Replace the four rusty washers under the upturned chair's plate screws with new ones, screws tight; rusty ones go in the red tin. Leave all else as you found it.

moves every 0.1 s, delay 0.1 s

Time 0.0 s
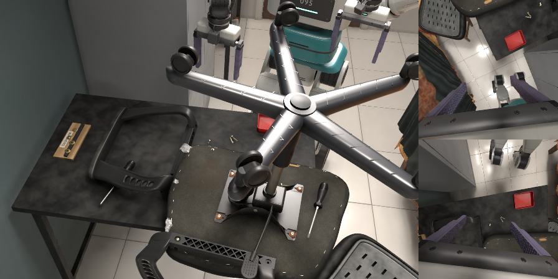C546 R511718542500600500590500456128e514669615 L623704550500600500410500544128e693652572

hold
R500498500 L500498500
R500492500e500492500 L500492500e500492500
R500485500e499484500 L500485500e500484500
R500479500e500479500 L500479500e500479500
R500475500e502478499 L500475500e499478500
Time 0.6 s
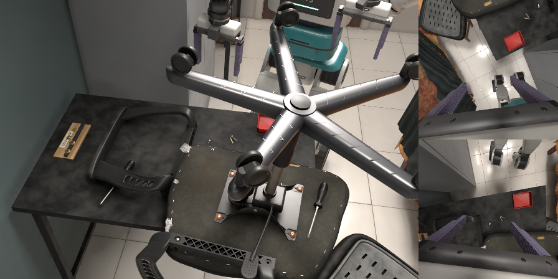C546 R511712542500600500590500456128e514663614 L623698550500600500410500544128e693646572

R500474500e503477499 L500474500e499477501
R500477500e501479500 L500478500e499479500
R500480500e500480500 L500481500e500480500
R500480500e500480500 L500480500e500480500
R500481500e500480500 L500480500e500480500
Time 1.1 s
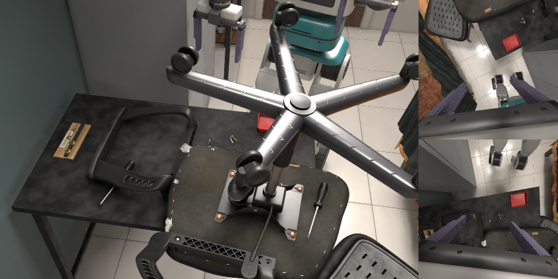C546 R511699542500600500590500456128e515651614 L623685550500600500410500544128e693634572

R500481500e500480500 L500481500e500481500
R500481500e500481500 L500482500e500481500
R500481499e500481500 L500481500e500481500
R500485500e497482501 L500484500e501481499
R500491500e496486502 L500491500e502486499
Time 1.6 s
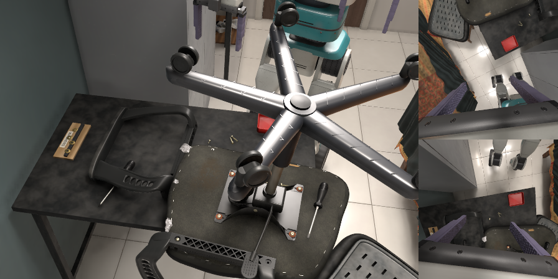C546 R511689542500600500590500456128e515642614 L623676550500600500410500544128e692626572

hold
hold
hold
hold
R510511498501498499460
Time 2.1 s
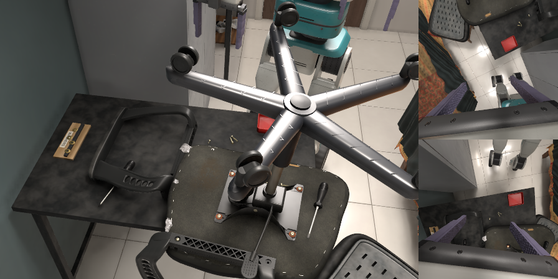C546 R511688542500600500590500456128e514639615 L623675550500600500410500544128e693622572

R521524495501497497460
R529534494502496495460
R532537496502495494500
R536538498502494494500
R538537499502495493460
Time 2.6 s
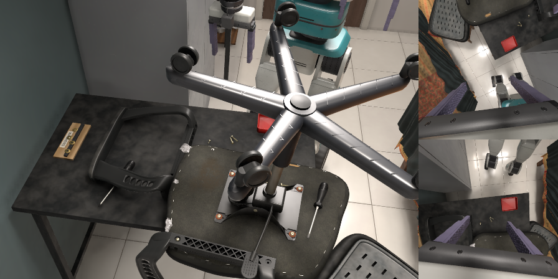C546 R527706540508600504593494464088e514646611 L623674550500600500410500544128e693622572

R539536500501496492460
R540535501500497492460
R541533502500497491470
R543531503500498491500
R545529502500500490500e501516496
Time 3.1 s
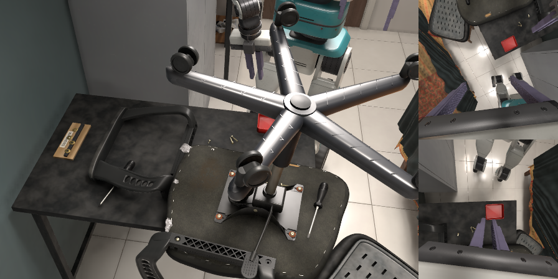C546 R550725541523597506593480469018e513657608 L623674550500600500410500544128e693622572

R547527502499502489500e500515497
R548525501498504489500
R548522499498506488500
R548518496498509487500
R547515494498511487500
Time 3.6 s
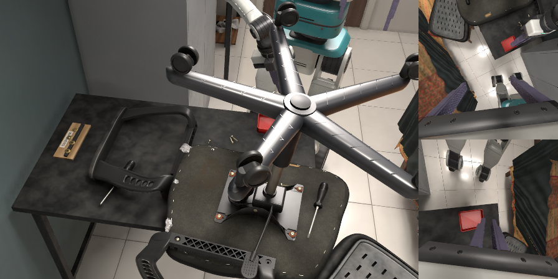C546 R576738541544590501583460461018e513667607 L623674550500600500410500544128e693622572

R543512492498512487500
R539509491499513487500 L499501499499501501500
R534506490500513488500 L492506492497507503500
R531504489500513488500e502510500 L484512485493514506500
R528502488500514488500e502510499 L479517480490520508500
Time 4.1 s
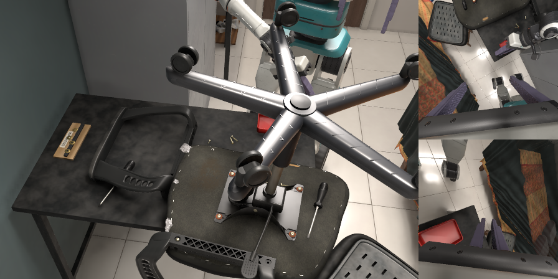C546 R597743536562577487560442444018e515675606 L619677546495600495415499553128e693624570

R525501488501514488500 L477518478489523509500
R522501488502514488500 L477517479488524509500
R520499488502513488500 L477515481487524508500
R519499489502513488500 L478513483486525507500e506512495
R517499489502513488500 L478511485485525506500
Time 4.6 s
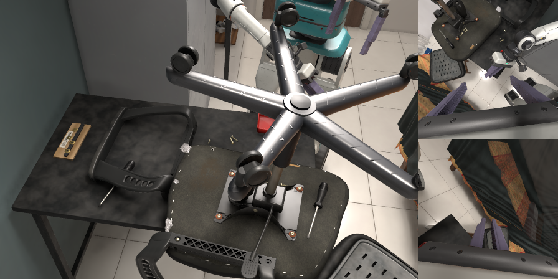C546 R610743530573562472529435430018e516683606 L607686535474594479448505586128e697632566

R515500490503513488500 L479510488485524505500
R514500491503513488500 L479509489485523504500
R513499492503512487500 L479509491484523503500
R512499493504512487500 L479508493484524503500
R510500495505511487500 L479506494484524503500e504510497
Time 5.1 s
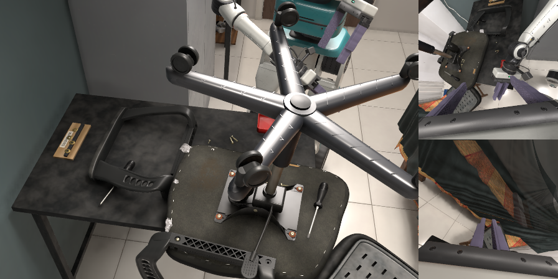C546 R617742525577547458496437422018e517690607 L595691529456584468490531595128e699639563

R510501498505510486500 L479506496483523503500e503509498
R510501499505510486500 L479506498483522503500e503510497
R510501501505510486500 L479506500483522503500e502511496
R511501505505509486500 L479505501482522503500e501510496
R510503508506508485500 L479505502481522503500
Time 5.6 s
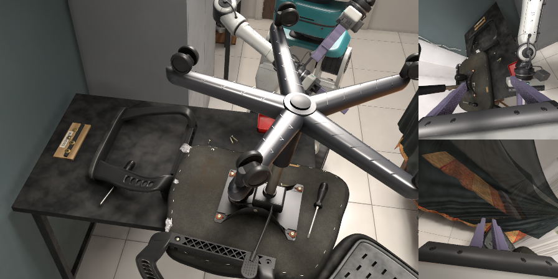C546 R623743525579533448468449420018e518699610 L584694528440572466524557579128e699643561

R510503512506507485500 L478505503481522503500
R510503516506506485500 L478506505481521503500
R510503519507505484500 L478506506481520504500
R509503523507505484500 L479507507481520504500
R508503529507504484500 L480510506480520504500
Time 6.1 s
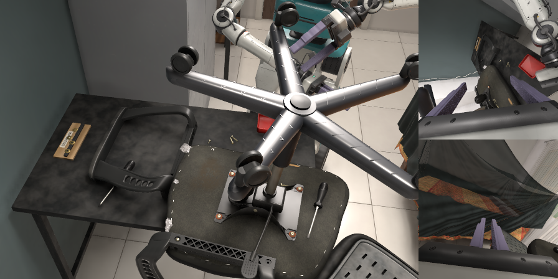C546 R628745535579516441445475420018e519720623 L571698531421554471545583533128e698650558

R506502535507503484500 L480514505479519505500
R500502542505503485500 L482519502478517506500
R494503546504504486500 L484523499477515505500
R489505545502503490500 L488530492476510504500
R485506542501503494500 L493535485476506504500
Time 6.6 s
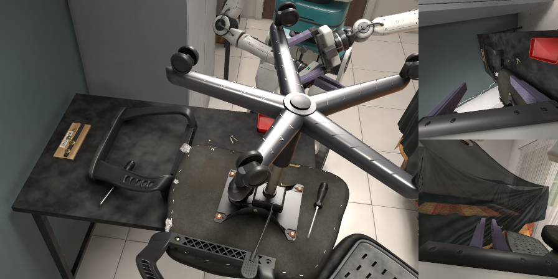C546 R628747555578502437437498422018e521737646 L562708532410538478542590486128e696661553

R486507533 L499538478477502502500
R490506523500501499500 L502537475477498501500
R493504516 L504533477480496501500
R496502509 L504520486489497501500
hold
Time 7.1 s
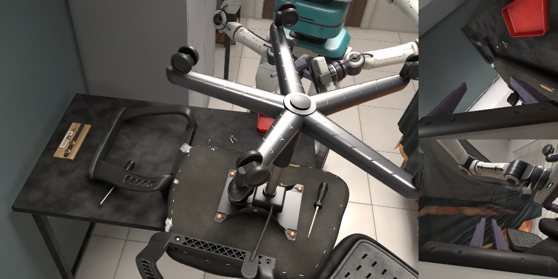C546 R621750569576500435435500424018e520743669 L562727520409525465540578451128e696694557

L500501500500499500500
hold
R501500500
hold
hold
L501506493493497500500
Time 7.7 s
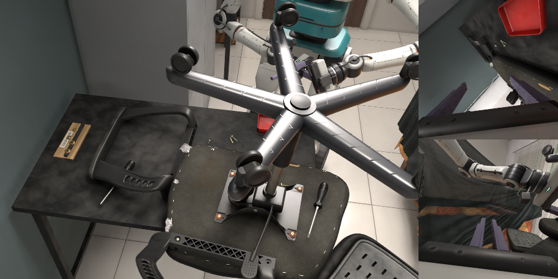C546 R621750569576500435435500424018e520743670 L562727520410525465540577451128e695695557

L504516482483492501500e496537514
L508518476477488501500e495550523
L509510477476485502500e492550526
L509499481476483502500
L508490484478481502500
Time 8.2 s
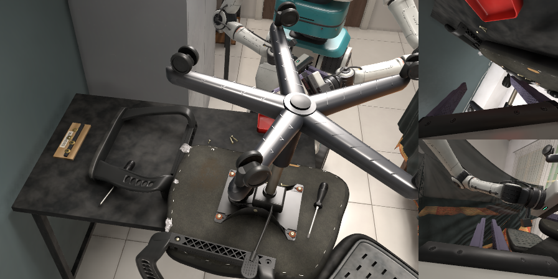C546 R621750569576500435435500424018e520743669 L566733509421504439553555435128e692717567

L509484487481478501500
L511481489484476499500
L513482490488475497500
L516485492493473495500
L518491496499473492500
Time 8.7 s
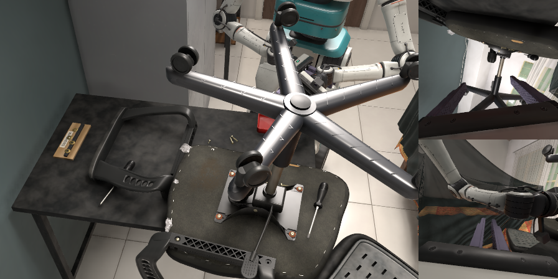C546 R621750569576500435435500424018e520743669 L573724503455487412581536454128e677729572

L518499501505474489500
L517506506510477487500
L514512512514480486500
L511516517517484485500
L508520522520488484500
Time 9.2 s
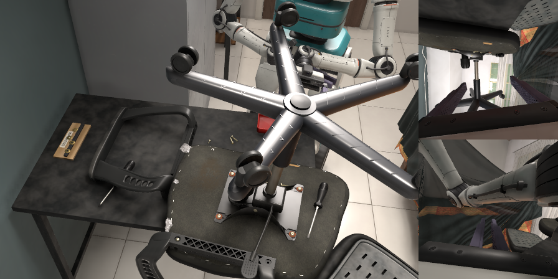C546 R621750569576500435435500424018e520743669 L580727507491509401598520493128e662734576

L506520523520492486500
L504515520516495490500
L502510514510497494500
L500504506505499497500
hold
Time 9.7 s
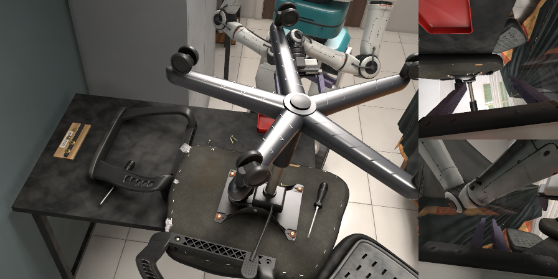C546 R621750569576500435435500424018e520743669 L582735517506538408600500507128e648736579

L500500499
hold
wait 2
B500500506
B500500516
B500500527
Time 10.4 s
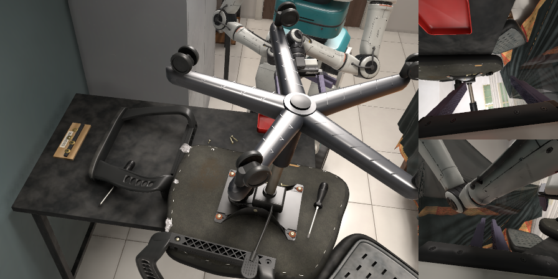C546 R622750570577500436436500423018e520743667 L584735517507538408600500508128e650736580

L501500500 B500500538
B500500547
R501500500 L501500500 B500500556
L501500500 B500500563
B500500569
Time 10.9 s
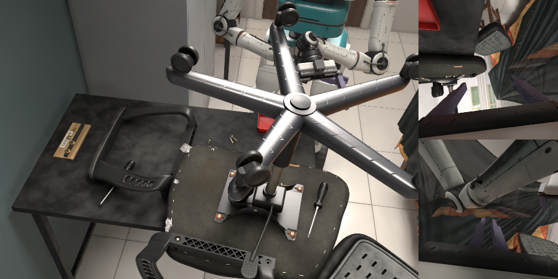C546 R638750573587500450450500413018e520743650 L610735514523538410597500525128e665736589

L501500500 B500500573
B500500576
B500500577
L500500500499499500500 B500500577
R500500501 B500500574
